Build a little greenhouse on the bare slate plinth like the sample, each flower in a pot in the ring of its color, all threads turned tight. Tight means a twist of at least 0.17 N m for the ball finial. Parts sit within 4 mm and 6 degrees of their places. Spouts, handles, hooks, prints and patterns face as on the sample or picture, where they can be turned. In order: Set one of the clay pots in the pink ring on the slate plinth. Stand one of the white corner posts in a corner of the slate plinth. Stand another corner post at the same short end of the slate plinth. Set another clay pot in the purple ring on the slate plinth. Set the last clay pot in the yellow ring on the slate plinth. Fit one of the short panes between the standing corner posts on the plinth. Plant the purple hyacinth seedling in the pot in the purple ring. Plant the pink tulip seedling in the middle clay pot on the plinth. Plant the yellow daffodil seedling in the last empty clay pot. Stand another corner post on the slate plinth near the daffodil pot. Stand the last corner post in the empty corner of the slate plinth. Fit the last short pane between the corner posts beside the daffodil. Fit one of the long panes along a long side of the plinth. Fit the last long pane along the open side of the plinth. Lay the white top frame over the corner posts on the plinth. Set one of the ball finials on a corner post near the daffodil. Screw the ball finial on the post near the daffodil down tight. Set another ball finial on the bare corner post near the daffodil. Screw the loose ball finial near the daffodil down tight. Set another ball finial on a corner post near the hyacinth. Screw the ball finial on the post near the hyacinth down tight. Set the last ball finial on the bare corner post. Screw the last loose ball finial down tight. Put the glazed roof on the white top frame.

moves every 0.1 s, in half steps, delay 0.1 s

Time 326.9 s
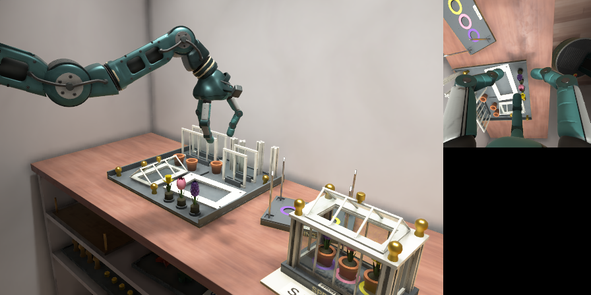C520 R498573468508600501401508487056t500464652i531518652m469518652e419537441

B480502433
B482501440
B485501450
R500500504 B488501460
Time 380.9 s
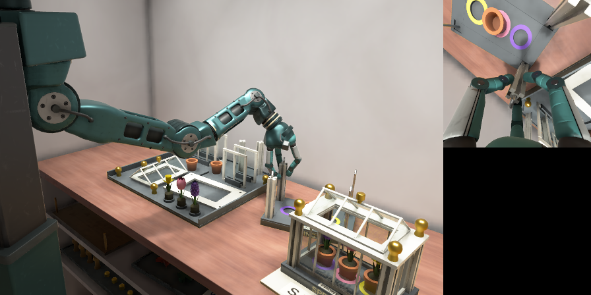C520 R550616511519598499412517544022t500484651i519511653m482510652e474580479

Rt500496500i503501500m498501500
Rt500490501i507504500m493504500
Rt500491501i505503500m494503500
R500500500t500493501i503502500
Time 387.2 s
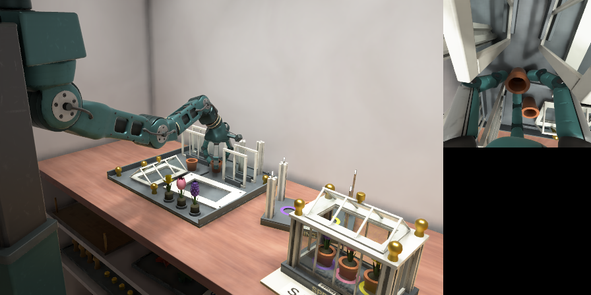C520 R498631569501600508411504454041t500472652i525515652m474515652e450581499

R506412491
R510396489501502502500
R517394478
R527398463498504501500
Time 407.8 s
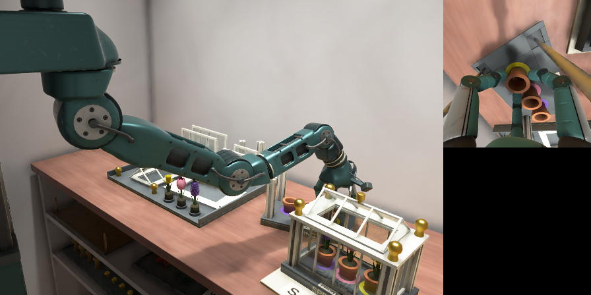C520 R581631480501600508400502491044t500470653i527516652m474515653e506588444

Rt500494500i505503500m495503500
Ri503502500
hold
hold
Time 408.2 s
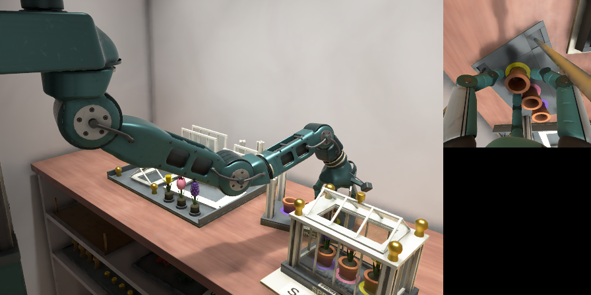C520 R581631480501600508400502491055t500464653i531518652m469518652e506588443

hold
R500486500t500503500i498499500m503498500
R499470503t500504499i497498499m504498499
R497442507t500503500i499499500m502499500
R492422510500498500500t500503499i498499499m503498499
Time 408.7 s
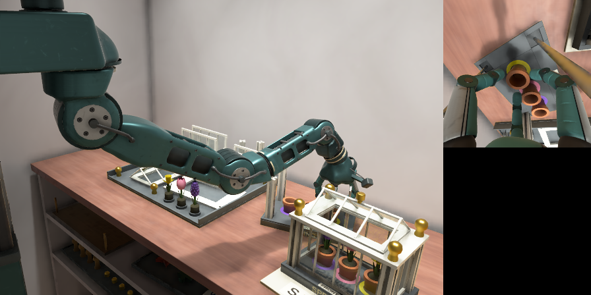C520 R581627480501600508400502491050t500467652i529517652m471517652e507587444

R484408519500494500500t500506498i494496498m506496498
R475408532500490500500t500499500i500500501m500500501
R458422554502484499500t500498501m498501501
R444442574503480501500
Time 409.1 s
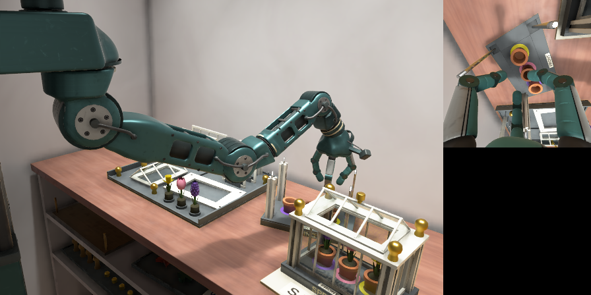C520 R577609485501600509401502486044t500469652i527515652m474515652e508581447

R434458584503476501500
R434464587503474501500
R431468587503474501500
R431470587503476501500
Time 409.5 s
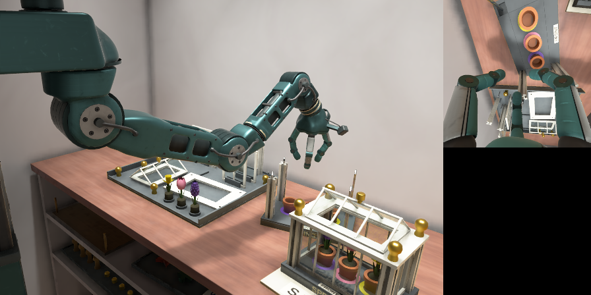C520 R564600503500599511405503469049t500467653i529517653m472516652e504578456

R430478589502476499500
R430488592502474499500
R431504591503474501500
R431516591504474500500
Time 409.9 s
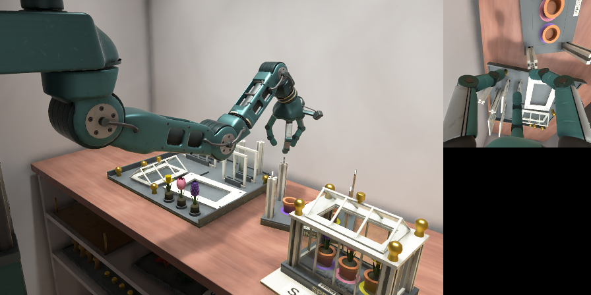C520 R549596522498599512412504452049t500467653i529517653m472516652e497575466

R432524588504474500500
R433526585504474500500
R436524583503476501500
R439524577502478499500
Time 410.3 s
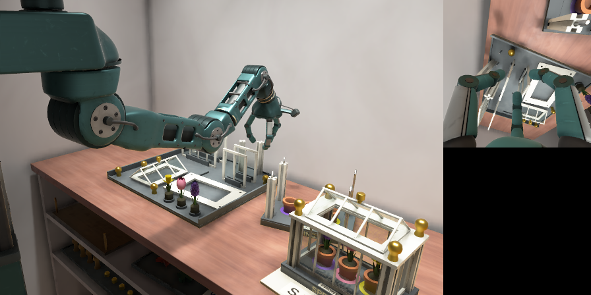C520 R535601540496599513423505436049t500467653i529517653m472516652e489574473

R449520566503482498500
R461516552504486500500
R474510534503490501500
R485506521
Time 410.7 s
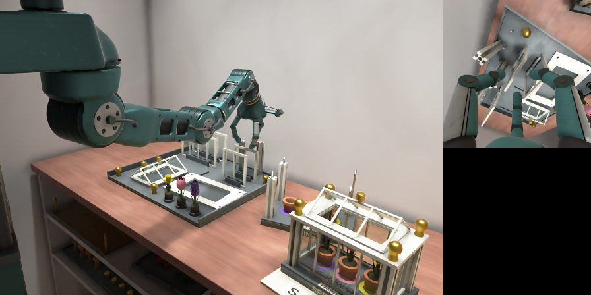C520 R525605553495599514431506428049t500467653i529517653m472516652e483570479

R492504510500498500500
hold
hold
hold
hold
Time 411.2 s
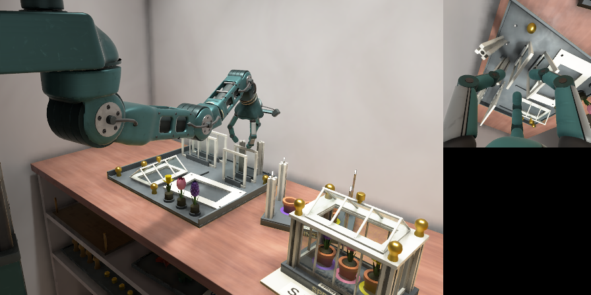C520 R523605555494599514433507426049t500467653i529517653m472516652e482568480

R502502499t500506500i495497500m505497500
R501506497t500511500i490494500m510494500
R499510498t500512500i489494500m510494500
R499510498t500503499i496497499m504498499
R500510500502498499500t500507497i491495496m508495496
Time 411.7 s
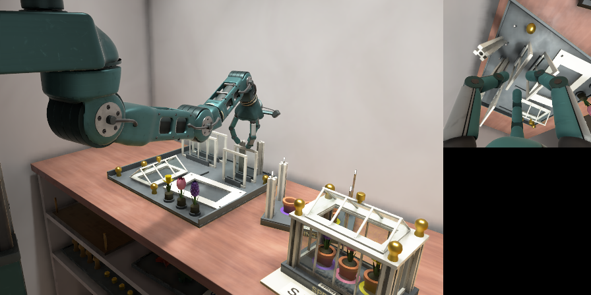C520 R523606555494599514433507426031t500477653i521512653m479512653e482569480

R500510500t500501500i499499500m501500500
R500520500t500504500i495497499m504498499
R500530500t500505499i494496498m506497498
R500542500t500500501i500500501m499500501
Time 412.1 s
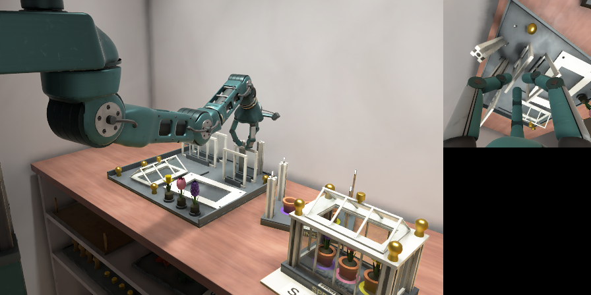C520 R523609555495599515433508426022t500481652i516509652m483510651e482571479

R500548500t500501500i500500501m500500501
R500540500t500497501i504502502m497502502
R500524500
R499510498
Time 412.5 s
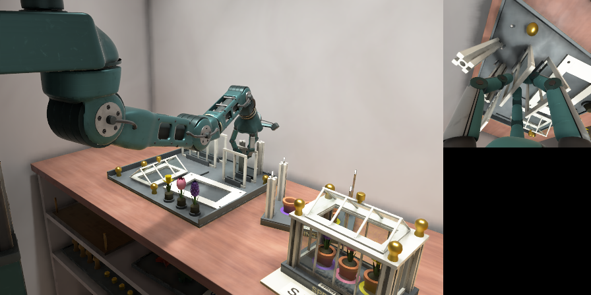C520 R523618555495599515433507426018t500482652i515508652m485509652e481575478

hold
R500500500
hold
hold
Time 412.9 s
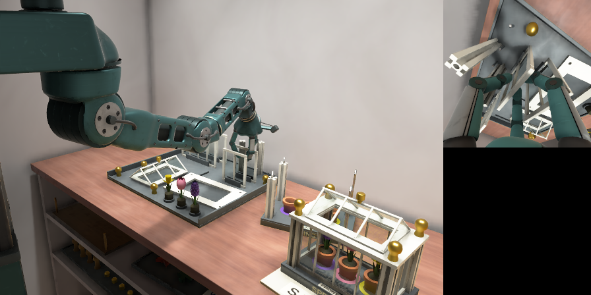C520 R523619555495599515433507426021t500481652i516509652m484509652e481576478

hold
hold
hold
hold
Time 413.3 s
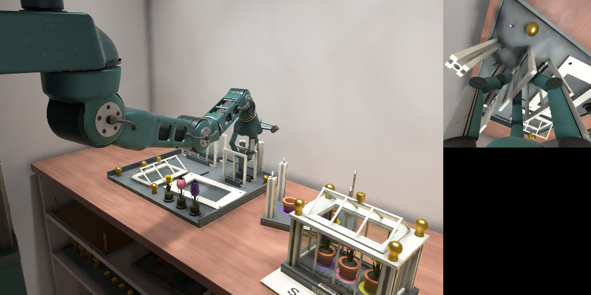C520 R523619555495599515433507426021t500481652i516509652m484509652e481576478

hold
hold
hold
hold
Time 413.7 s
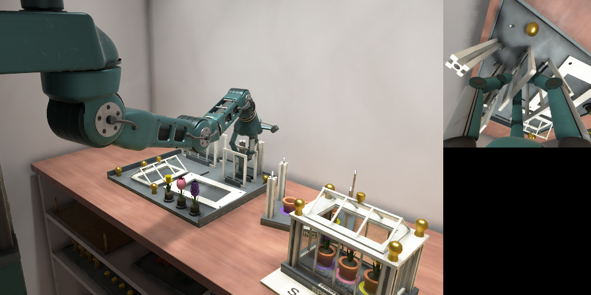C520 R523619555495599515433507426021t500481652i516509652m484509652e481576478

Rt500504500i496498500m503498500
hold
Rt500504500i496498500
Rt500504500i496498500m503498500
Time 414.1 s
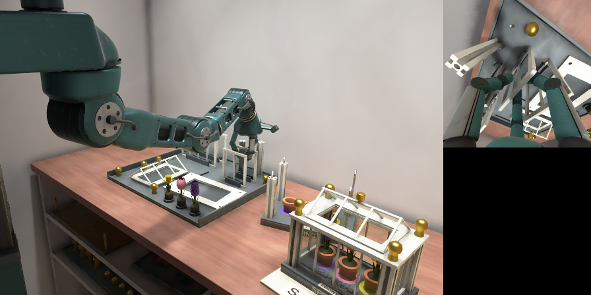C520 R523619555495599515433507426016t500484652i514508652m486508652e481576478

Rt500504500i496498500m503498500
Rt500504500i496497500m503498500
Rt500499500i499500500m504498500
Rm504498500
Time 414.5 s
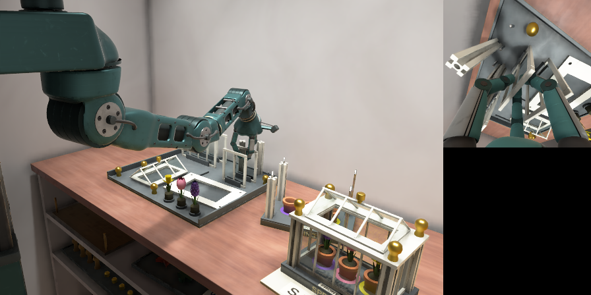C520 R523619555495599515433508426010t500486653i511506653m488507652e481576478

Rm505497500
Rt500502499i498499499m501499499
Rt500506498i493496497m504497497
Rt500510496i489494494m508495494
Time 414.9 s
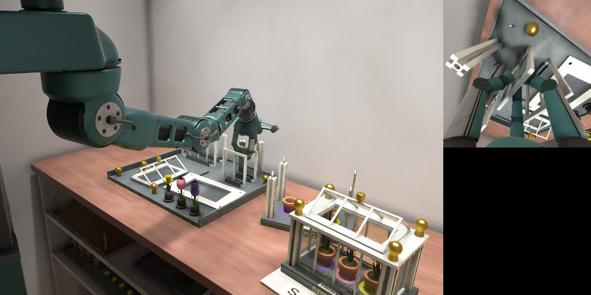C520 R523619555495599515433507426008t500485653i510506653m491505653e481576478

Rt500511495i488493493m511493493
Ri490494494m510494494
Rt500511495m509494495
Rm508494495
Ri492494495m508494495
hold
Ri492494495m508494495
Ri492494495m507494495
Ri492494495m507494495
R500498500i492494495m507493495
R500490500i492494495m507493495e500488500
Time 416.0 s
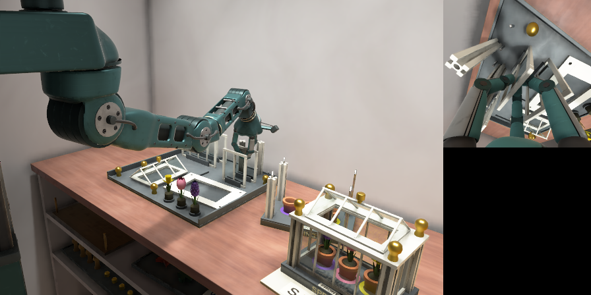C520 R523620555495599515433507426003t500486653i507504651m493504651e481576478

R500478500i492493495m507493495e500476500
R500466500i493493495m507493495e500464500
R499456498i493493495m506493495e500458500
R500446500i493493495m506493495e501450502
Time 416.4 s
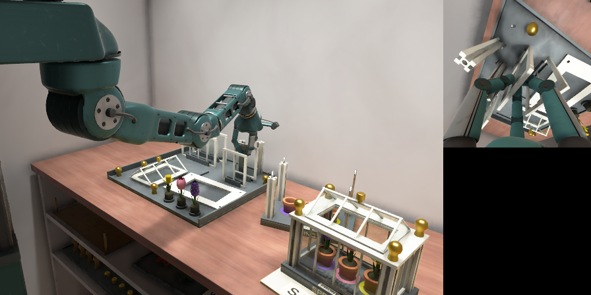C520 R523615555495599515433507426003t500486653i507504651m493504651e481571478

R500442500i493493495m506492495e501450502
R500446500t500511494i493493495m506492495e501452502
R500450500i493493495m506492495e500454500
R499456498i493493495m506492495e500456500
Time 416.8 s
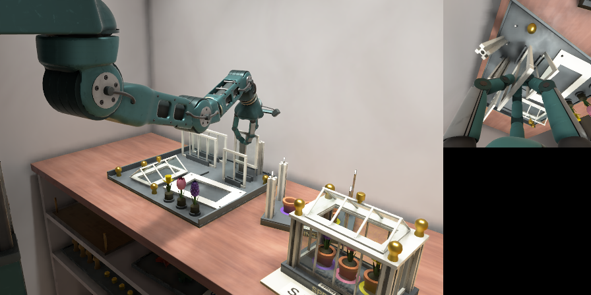C520 R523604555495599515433508426003t500486653i507504651m493504651e481561478

R499456498i493493495m506492495e500456500
R500456500i494493495m506492495e500454500
R500456500i494493495m505492495e500454500
R500452500i494493496m505492496e500454500
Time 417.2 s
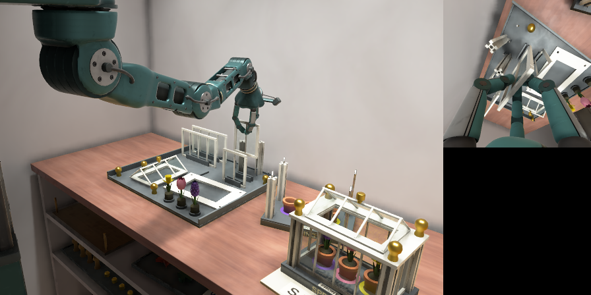C520 R523595555495599515433507426003t500486652i507504651m493504651e481552478

R500454500i494492496m505492496e500454500
R502454499i494492496m505492496e502454499
R501454497i494492496m505492496e502454499
R499452498t500512494i494492495m505492496e500454500
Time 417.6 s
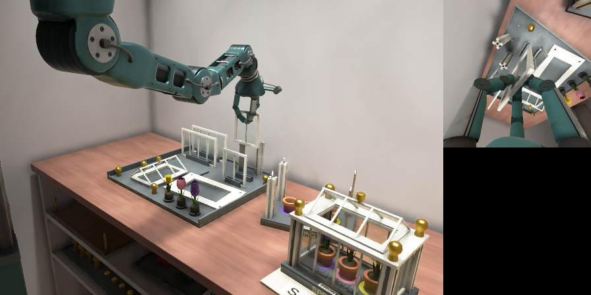C520 R523585555495599515433507426003t500486652i507504652m493504651e481542478

R500454500i494492495m505491496e500454500
R500460500i495492495m505491496e500456500
R500470500i495492496m505491496e500460500
R500484500i495492496m504491496e500476500
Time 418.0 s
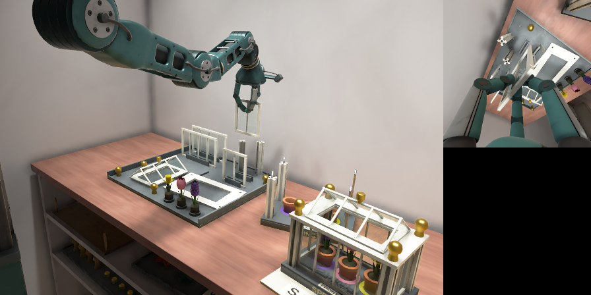C520 R523575555495599515433507426003t500486652i507504651m493504651e481532478

R500494500i495492496m504491496
Ri495492496m504491496
Ri495492496m504491496
Ri495492496m504491496
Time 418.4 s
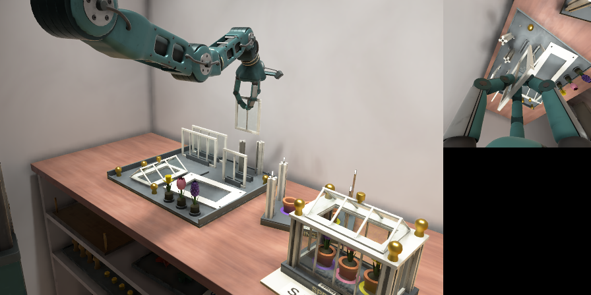C520 R523574555495599515433507426003t500486652i507504652m493504651e481530478

Ri495492496m504491496
R500498496500502500500i495492496m504491496
R503498486501508502500i495492496m504491496
R509500473499518503500i496492496m504491496
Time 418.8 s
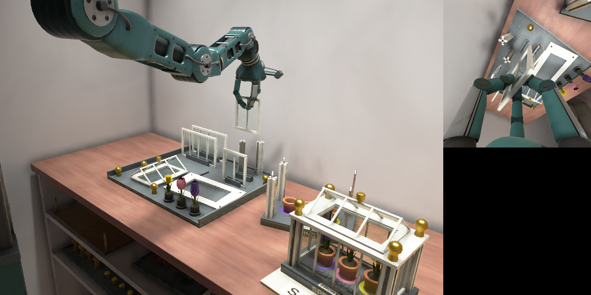C520 R523573555495599515432507427003t500486652i507504652m493504651e481530478

R515500456499528503500i496492496m504492496
R520500441499538503500i496491496m504492496
R523502425499546503500i496491496m504492496
R526500419498550504500i496491496m504492496
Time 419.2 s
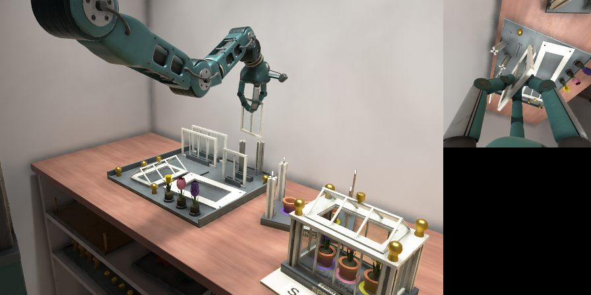C520 R527574545496599516418506444003t500486652i507504651m493504651e481538474

R528500415498552504500i496491496m504492496
R529500417498554504500i496491496m504492496
R528502415498554504500i496491496m504492496
R527502418498554504500i496491496m504492496
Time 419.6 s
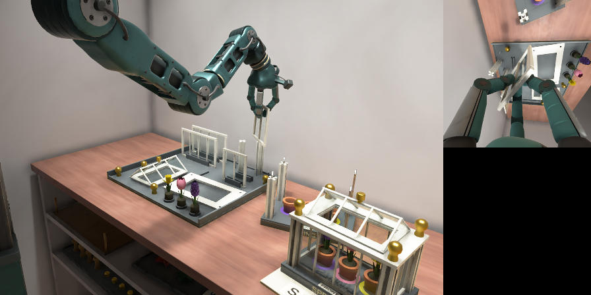C520 R533574527500599517402504478003t500486652i507504651m493504651e481547467

R527502418498554504500i496491496m504492496
R527502418498552504500i496491496m504492496
R526502423498548504500i496491496m504492496
R522504433497542502500i496491496m504492496
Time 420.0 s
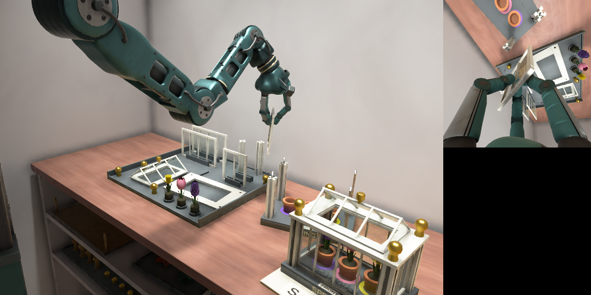C520 R538574510504599515401501517003t500486652i507504651m493504651e483552461

R518506445497534502500i496491496m504492496
R513506459497526502500i496491496m504492496
R508506471498518501500i496491496m504492496
R506504482498510501500i496491496m504492496
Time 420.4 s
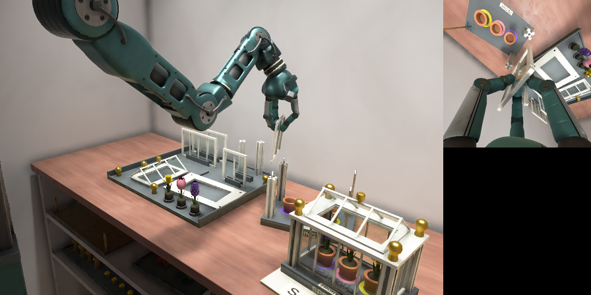C520 R542576499505599513408500539003t500486652i507504651m493504651e485554458

R503502493498504501500i496491496m504492496
Ri496491496m504492496
R498498501500500500500i496491496m504492496
Ri496491496m504492496
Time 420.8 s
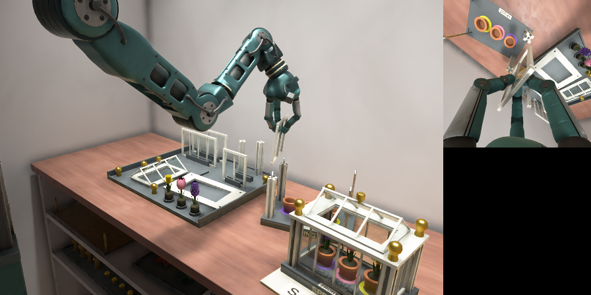C520 R542576498505599512409500542003t500486652i507504651m493504651e485554457

R500500500i496491496m504492496
Ri496491496m504492496
Ri496491496m504492496
Ri496491496m504492496
R500502500i496491496m504492496
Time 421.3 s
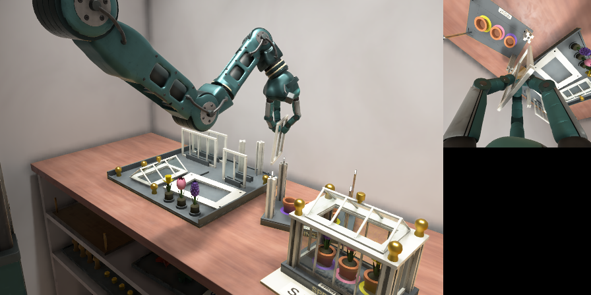C520 R542576498505599512409500542003t500486652i507504651m493504651e485554457

R500508500498500497500i496491496m504492496
R500516500498500492500i496491496m504492496
R498526501497500490500i496491496m504492496
R498532501495498491500i496491496m504492496
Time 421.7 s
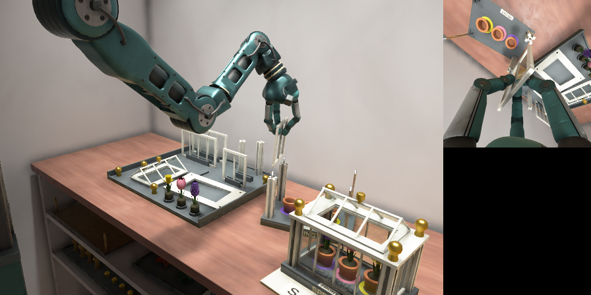C520 R543578498509599511409503542003t500486652i507504651m493504651e484555457

R500528500i496491496m504492496
R500516500498500497500i496491496m504492496
Ri496491496m504492496
R499502498i496491496m504492496
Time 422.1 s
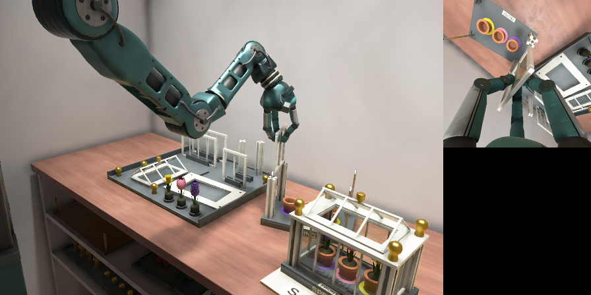C520 R543583498512599509409508541003t500486652i507504651m493504651e481558456

Ri496491496m504492496
Ri496491496m504492496
Ri496491496m504492496
Ri496491496m504492496
Ri496491496m504492496
Ri496491496m504492496
R500500500i496491496m504492496
R501502502i496491496m504492496
R501506502i496491496m504492496
R500508500i496491496m504492496
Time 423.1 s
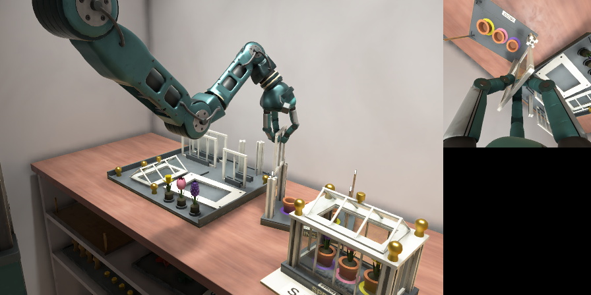C520 R543584498512599509409508542003t500486652i507504651m493504651e481559456

R499510498i496491496m504492496
R500510500i496491496m504492496
R500508500i496491496m504492496
Ri496491496m504492496
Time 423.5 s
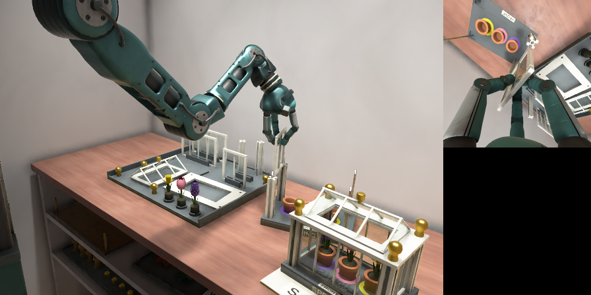C520 R543586498512599509409508541003t500486652i507504651m493504651e481559455

Ri496491496m504492496
Ri496491496m504492496
Ri496491496m504492496
Ri496491496m504492496
Ri496491496m504492496
Ri496491496m504492496
Ri496491496m504492496
R500502500i496491496m504492496
R500512500t500513494i496491496m504492497
R499528498i496491496m504492497
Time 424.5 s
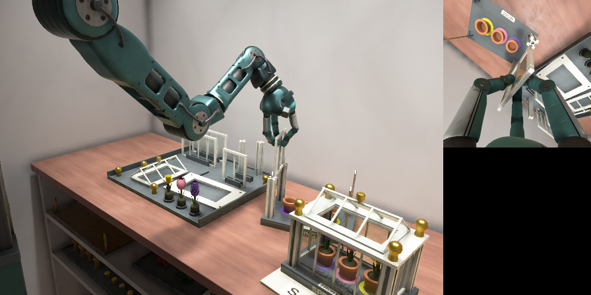C520 R543587498512599509409508542003t500486652i507504651m493504651e480559455

R499548498i496491496m504492496
R500564500i496491496m504492496
R500576500502500499500i496491496m504492496
R500578500i496491496m504492496
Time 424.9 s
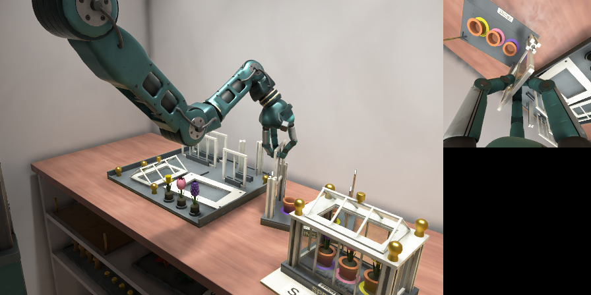C520 R543598498512599509409508542003t500486652i507504651m493504651e479562453

R500570500i496491496m504492496
R500558500i496491496m504492496
R500546500i496491496m504492496
R500532500i496491496m504492496
